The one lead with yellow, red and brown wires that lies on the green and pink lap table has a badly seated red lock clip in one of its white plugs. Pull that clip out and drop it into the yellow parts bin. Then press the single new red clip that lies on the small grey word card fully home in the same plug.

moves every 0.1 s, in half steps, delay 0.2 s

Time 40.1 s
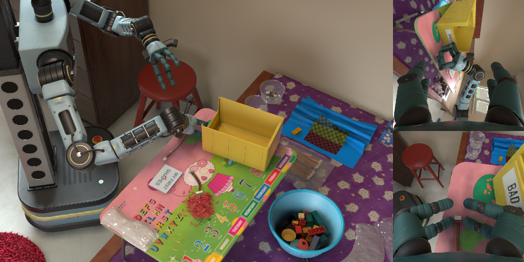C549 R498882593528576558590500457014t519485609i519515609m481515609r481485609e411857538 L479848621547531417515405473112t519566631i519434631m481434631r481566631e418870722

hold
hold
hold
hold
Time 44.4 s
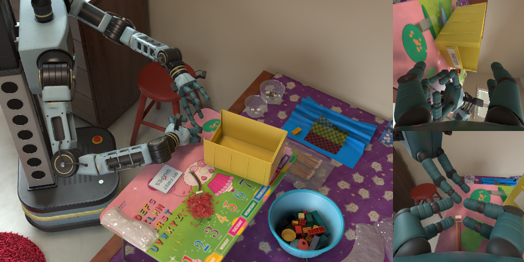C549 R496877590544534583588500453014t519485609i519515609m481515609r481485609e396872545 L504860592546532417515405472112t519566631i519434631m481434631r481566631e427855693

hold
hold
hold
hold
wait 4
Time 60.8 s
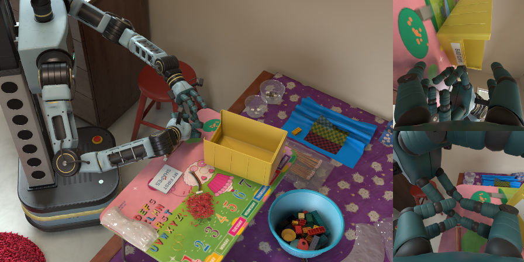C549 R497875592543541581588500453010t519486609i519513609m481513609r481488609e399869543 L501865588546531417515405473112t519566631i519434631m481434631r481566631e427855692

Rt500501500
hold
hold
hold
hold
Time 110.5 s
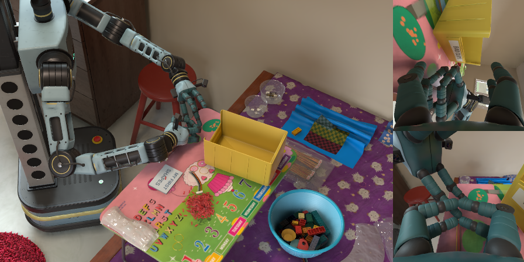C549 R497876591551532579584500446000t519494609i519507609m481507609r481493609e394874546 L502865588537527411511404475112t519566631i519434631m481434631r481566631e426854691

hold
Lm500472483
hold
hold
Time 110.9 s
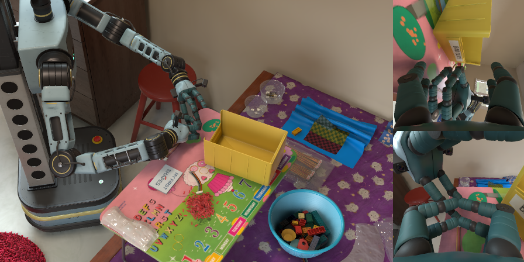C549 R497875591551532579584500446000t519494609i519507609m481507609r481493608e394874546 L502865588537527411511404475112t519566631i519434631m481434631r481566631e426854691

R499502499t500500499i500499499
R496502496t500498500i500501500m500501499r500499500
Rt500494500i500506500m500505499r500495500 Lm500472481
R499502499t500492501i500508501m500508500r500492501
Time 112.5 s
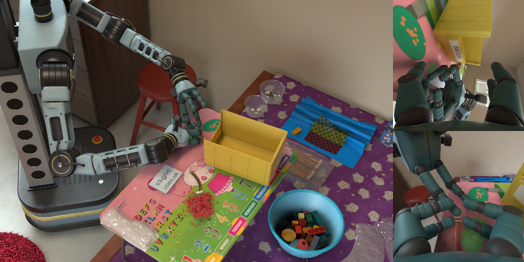C549 R497880590551532579584500446013t519486609i519514609m481515609r481486609e394875547 L502865588537527411511404475112t519566631i519434631m481435630r481566631e426854690

Re502494493
Lm500472484
Lm500472484
Lm500472484
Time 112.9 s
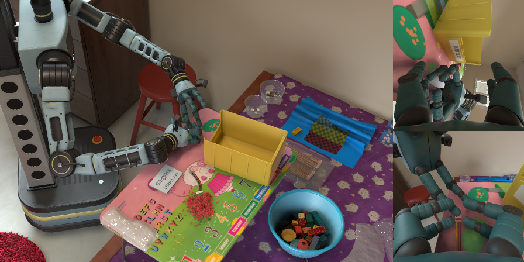C549 R497879590551532579584500446013t519486609i519514609m481515609r481486609e394874546 L502865588537527411511404475112t519566631i519434631m481434629r481566631e426854691

hold
Lm500473484
hold
Lm500474484
hold
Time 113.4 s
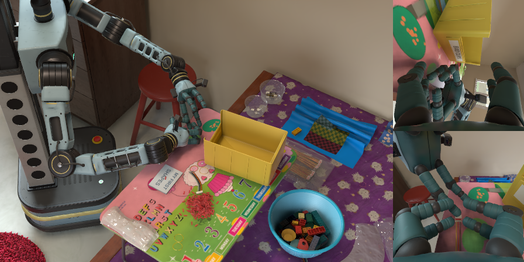C549 R497879590551532579584500446013t519486609i519514609m481515609r481486609e394874546 L501865588537527411511404475112t519566631i519434631m481433630r481566631e427854691

Lm500475485
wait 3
Lm500476485
hold
hold
Rt500505500i500495500m500495500r500505500
Lm500476486
Rt500505500m500495500r500505500
Rt500505500i500495500m500495500r500505500
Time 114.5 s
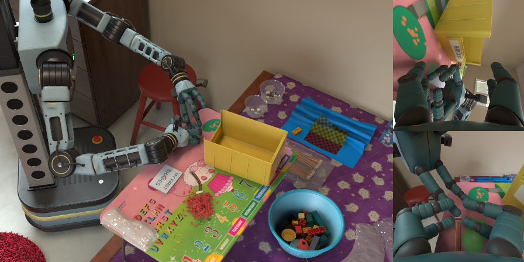C549 R497879590551532579584500446009t519488609i519513609m481513609r481487609e394874546 L501865588537527411511404475112t519566631i519434631m481434631r481566631e427854691

Rt500505500i500495500m500495500r500500499
Rt500505500i500495500m500499500r500500499
Rt500500499i500499499m500498498r500502498
Rt500500499i500499498m500498498r500504498
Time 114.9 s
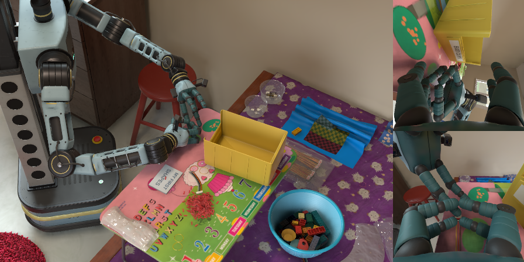C549 R497879590551532579584500446000t519494609i519507609m481508610r481490610e393874546 L501865588537527411511404475112t519566631i519434631m481433631r481566631e427854691

hold
Rt500501499i500498498m500497498r500505498
Ri500499499r500504498 Lm500476485
Rm500497498
hold
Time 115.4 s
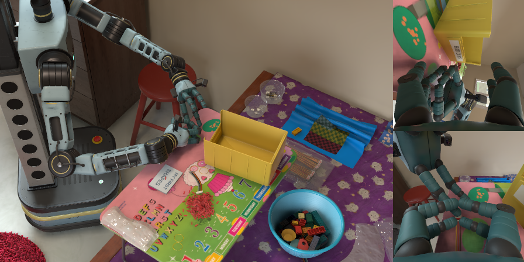C549 R497879590551533579584500446000t519494608i519507608m481509609r481490609e394874546 L501865589536528411511404475112t519566631i519434631m481434631r481566631e427854691

Lm500476485
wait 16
Lm500475485
hold
hold
hold
hold
hold
hold
hold
R501484501
R503472503
R501472501 Lm500474484
Rr500502499 L499512501500500497500
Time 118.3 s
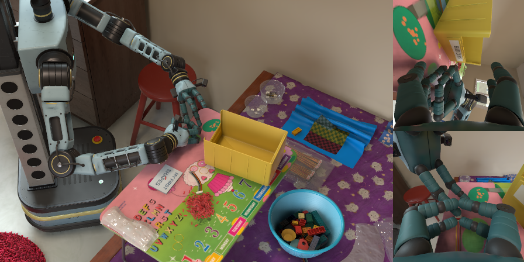C549 R497879590551533579584500446000t519494608i519507608m481509609r481490609e394874546 L501865589536528411511404475112t519566631i519434631m481434631r481566631e427854691

R499496501i500498499
hold
hold
Rt500500499i500500499m500499500
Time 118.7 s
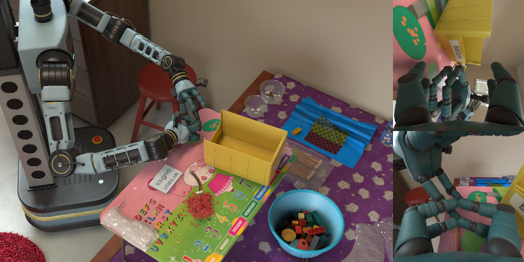C549 R497875591551532579584500446000t519494608i519507608m481507608r481493608e394873545 L501865589536527411511404475112t519566631i519434631m481435631r481566631e427854691

Rt500496500i500504500m500504500r500496500
Rt500492501i500508501m500508501r500492501
Rt500491501i500509501m500509501r500491501
Rm500507501 Lm500473484
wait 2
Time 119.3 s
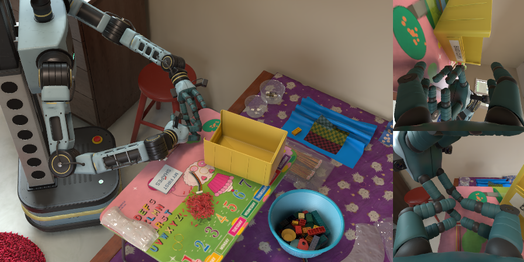C549 R497876591551532579584500446010t519487609i519513609m481513609r481487609e394873545 L501865589536527411511404475112t519566631i519434631m481435631r481566631e427854691

L500512500
hold
Lm500473482
hold
hold
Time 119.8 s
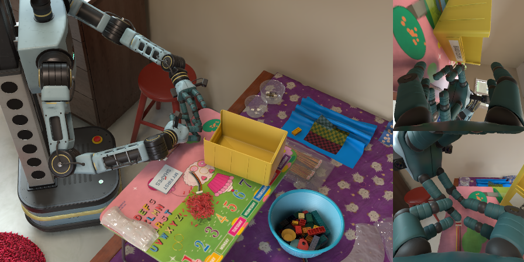C549 R497875591551532579584500446017t519484609i519517609m481516609r481484609e394873545 L501865589536527411511404475112t519566631i519434631m481434632r481566631e427854691

R500504500497500503500
R499510499494500503500
R499516499493500504500
R499518501493500504500
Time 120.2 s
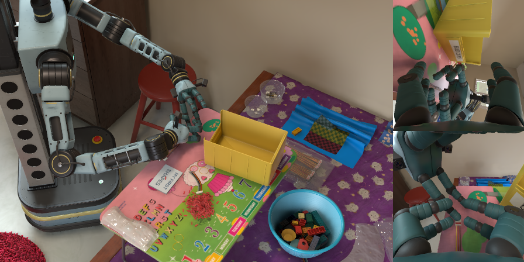C549 R497876591551534579584500446017t519484609i519517609m481516609r481484609e394873545 L501865588536527411511404475112t519566631i519434631m481434631r481566631e427854691

R501516504491500505500
R504512507491500505500
R505506509
R504502507
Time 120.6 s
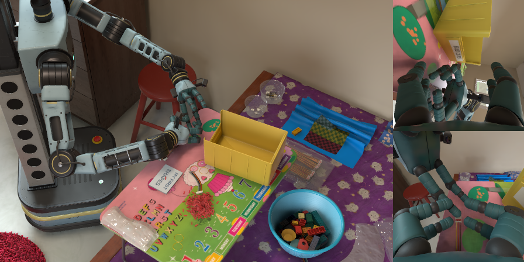C549 R497879591550539577584500446017t519484609i519517609m481516609r481484609e395872544 L501865588536527411511404475112t519566631i519434631m481434631r481566631e427854691

hold
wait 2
Rt500505500i500495500m500495500r500505500
hold
Rt500505500i500495500m500495500r500505500
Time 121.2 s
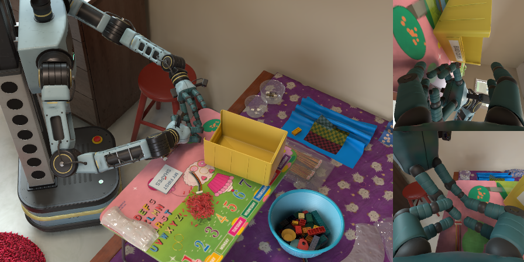C549 R498880592550540577584500446017t519484609i519517609m481516609r481484609e396871544 L501865588536527411511404475112t519566631i519434631m481434631r481566631e427854691

Rt500505500i500495500m500495500r500505500
Rt500505500i500495500m500495500r500505500
Rt500505500i500495500m500500499r500506500
R501500501t500505500i500495500m500501499r500501499
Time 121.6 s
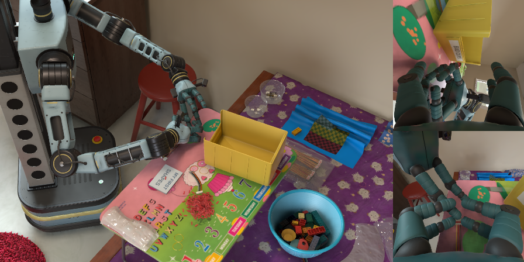C549 R498880592550540577584500446004t519490609i519511609m481511610r481488610e396871544 L501865588536527411511404475112t519566631i519434631m481434631r481566631e427854691

Rt500501499i500498499m500497498r500504497
Rt500504496i500493494m500489494r500510492
Rt500501497i500497496m500493496r500506495
Rt500500499i500500499m500497499r500504497
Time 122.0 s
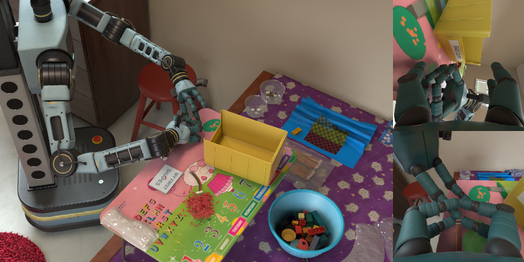C549 R498880592550540577584500446000t519494609i519507609m481511609r481488610e396871544 L501865588536527411511404475112t519566631i519434631m481434631r481566631e427854691

hold
hold
R501496501
R500492503
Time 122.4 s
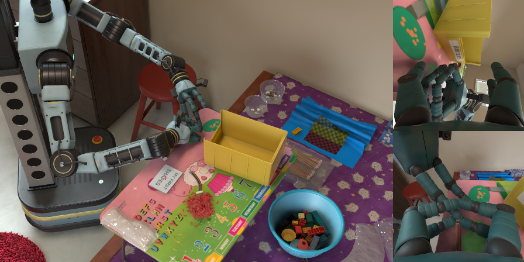C549 R498880592550540577584500446000t519494608i519507608m481509608r481488610e396871544 L502865588536527411511404475112t519566631i519434631m481434631r481566631e427854691

hold
hold
hold
R501494501
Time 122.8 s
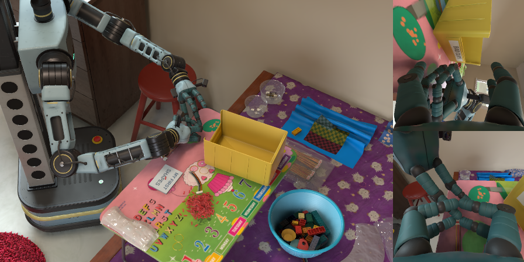C549 R498879592550541577584500446000t519494608i519507608m481509609r481488610e396871544 L502865588536527411511404475112t519566631i519434631m481434631r481566631e427854691

hold
R501498501t500498500i500501500m500500499r500503498
R500500500t500494501i500505501m500503500r500500499
Rt500492501i500507501m500506500r500498499
Rr500497499
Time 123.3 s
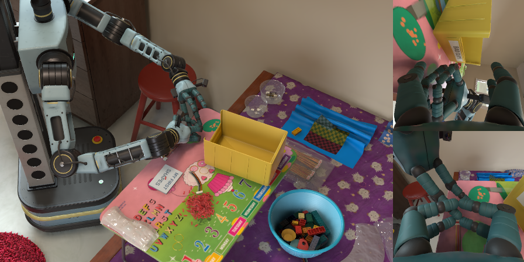C549 R498879592550540577584500446000t519493608i519508608m481509609r481488610e396871544 L502865588536527411511404475112t519566631i519434631m481434631r481566631e427854691

Ri500504500m500505500
Rm500502500r500498499
Rr500500499
hold
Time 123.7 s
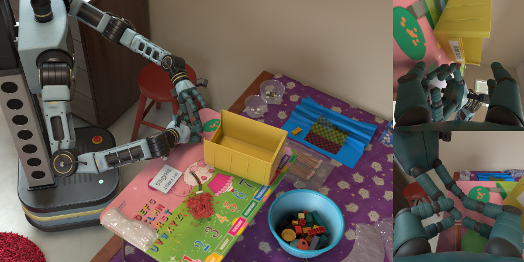C549 R498879592550540577584500446013t519485609i519515609m481515609r481485609e396871544 L502865588537527411511404475112t519566631i519434631m481434631r481566631e427854691

R499500501
Lm500472482
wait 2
R497500497504500499500
R496498496507500496500
R495498491510500493500
R495500491512500492500
R496504493
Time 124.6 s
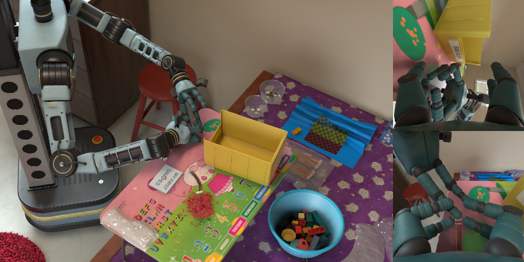C549 R498879591550538578584500446013t519485609i519515609m481515609r481485609e395872544 L502865588537527411511404475112t519566631i519434631m481434631r481566631e427854691

R499508499
hold
hold
Rr500500501
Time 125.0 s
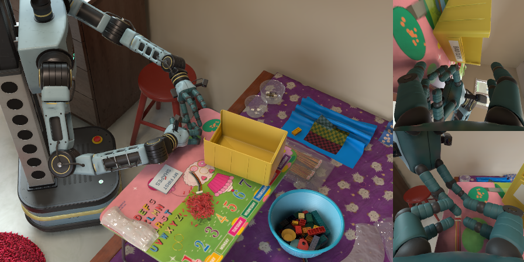C549 R497880590551533579584500446013t519485609i519515609m481515609r481485609e393874546 L502865588537527411511404475112t519566631i519434631m481434631r481566631e427854691

Lm500472483
hold
Rm500500501
Lm500473483
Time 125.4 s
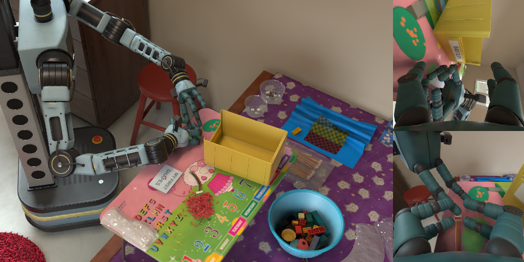C549 R497880590551533579584500446013t519485609i519515609m481515609r481485609e394874546 L502865588537527411511404475112t519566631i519434631m481434631r481566631e427854691

hold
hold
hold
Lm500473482
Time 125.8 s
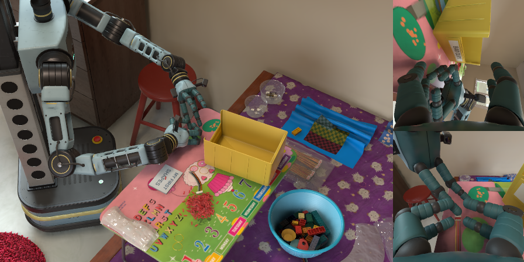C549 R497880590551533579584500446013t519485609i519515609m481515609r481485609e394874546 L502865589537527411511404475112t519566631i519434631m481434632r481566631e427854691

R499502501
hold
Lm500472482
Rr500499501
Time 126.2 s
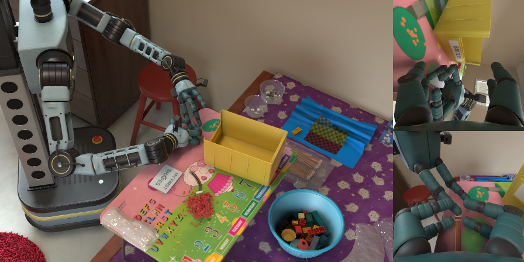C549 R497880590551533579584500446013t519485609i519515609m481515609r481485609e393874546 L502865588537527411511404475112t519566631i519434631m481434631r481566631e427854691

hold
hold
hold
hold
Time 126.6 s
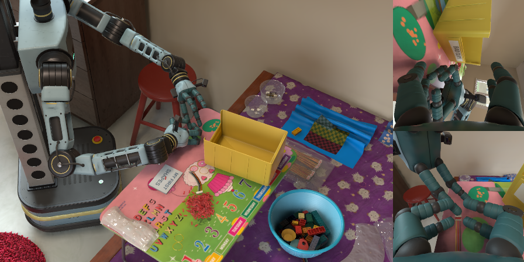C549 R497880590551533579584500446013t519485609i519515609m481515609r481485609e393874546 L502865588537527411511404475112t519566631i519434631m481434631r481566631e427854691

hold
Rm500500499
hold
hold
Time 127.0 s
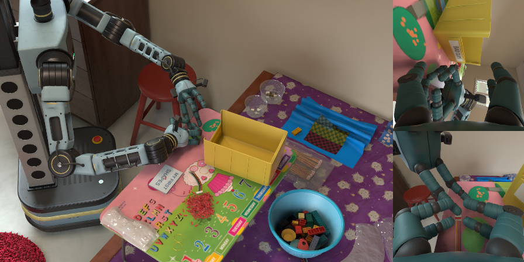C549 R497880590551533579584500446013t519485609i519515609m481515609r481485609e393874546 L502865588537527411511404475112t519566631i519434631m481434631r481566631e427854691

Rr500498500 Lm500471482
hold
hold
Rm500499501
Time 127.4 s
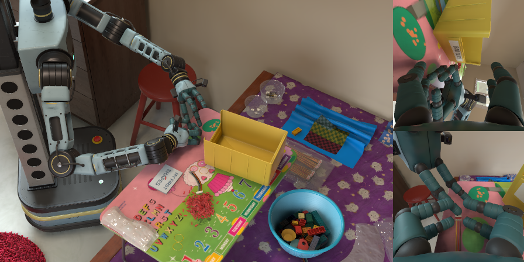C549 R497880590551533579584500446013t519485609i519515609m481515609r481485609e393874546 L502865588537527411511404475112t519566631i519434631m481434631r481566631e427854691

hold
Rr500499501
hold
hold
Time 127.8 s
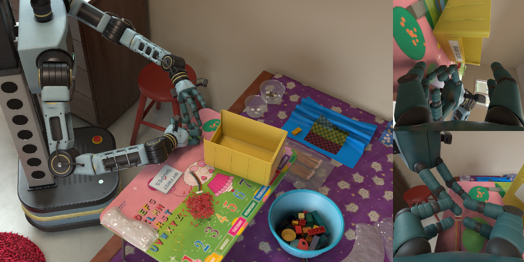C549 R497880590551533579584500446013t519485609i519515609m481515609r481484609e393874546 L502865588537527411511404475112t519566631i519434631m481434632r481566631e427854691

hold
Lm500472480
Rm500501500r500500501
hold
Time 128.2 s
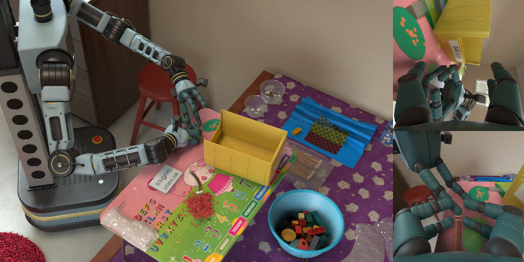C549 R497880590551533579584500446013t519485609i519515609m481515609r481484609e393874546 L502865588537527411511404475112t519566631i519434631m481434632r481566631e427854691

hold
Rr500500501
hold
hold
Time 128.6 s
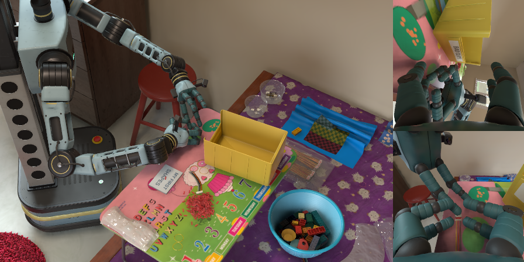C549 R497880590551533579584500446013t519485609i519515609m481515609r481485609e393874546 L502865588537527411510404475112t519566631i519434631m481434630r481566631e426854690

hold
R500504500 Lm500471483
R500506500
hold
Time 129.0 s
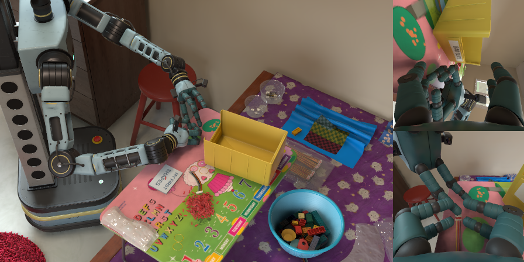C549 R497880590551533579584500446013t519485609i519515609m481515609r481485609e393874546 L502865588537527411510404475112t519566631i519434631m481434630r481566631e426854690

Lm500472482
hold
R501506501
hold
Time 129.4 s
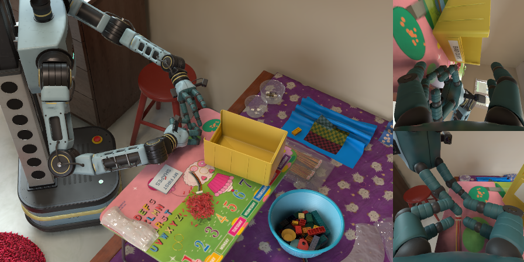C549 R497880590551533579584500446013t519485609i519515609m481515609r481485609e393874547 L501865589537527411510404475112t519566631i519434631m481434632r481566631e426854690

hold
hold
hold
R501502501
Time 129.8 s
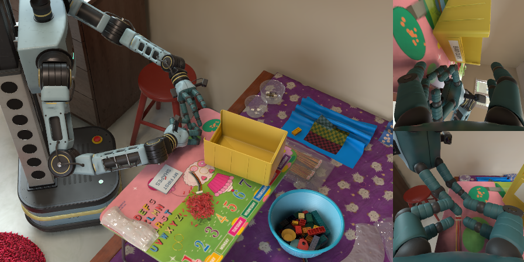C549 R497880590551533579584500446013t519485609i519515609m481515609r481485609e393874546 L501865589537527411510404475112t519566631i519434631m481434632r481566631e427854690

R501498501 Lm500471481
R503494503
R501490504
hold
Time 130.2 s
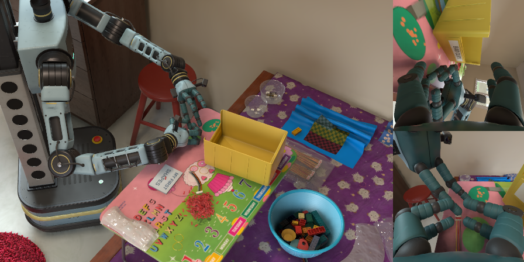C549 R497880590551533579584500446013t519485609i519515609m481515609r481485609e394874546 L502865588537527411511404475112t519566631i519434631m481434632r481566631e427854691

Rr500500499 Lm500471480
hold
hold
Rt500505500i500495500m500495500r500505500
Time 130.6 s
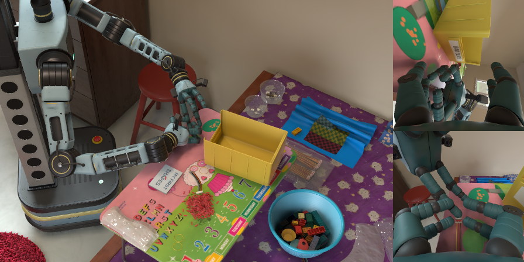C549 R497879591551533579584500446013t519485609i519515609m481515609r481485610e394874546 L502865588537527411511404475112t519566631i519434631m481434631r481566631e427854691

hold
Rt500505500i500495500m500495500r500505500
Rt500505500i500495500m500495500r500505500 Lm500471482
Rt500505500i500495500m500495500r500505500
